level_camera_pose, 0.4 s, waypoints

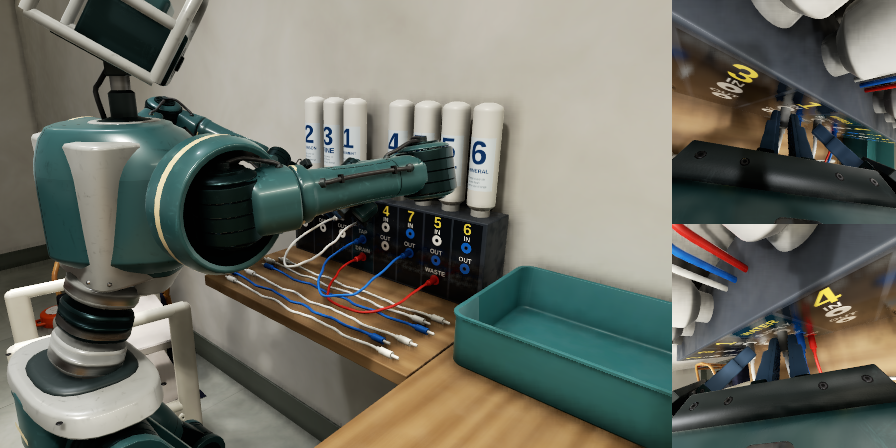R 55 349 1159, 12 69 71, 63 50 -59, 12. L -3 349 1216, 70 69 15, 62 -50 -60, 12. Base. Camera 1273, 0 29 96, 100 1 0
R514587540512569571563550441012 L499587554570569515562450440012 B500500500

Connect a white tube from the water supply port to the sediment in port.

R514587540512569571563550441022 L499587554570569515562450440022
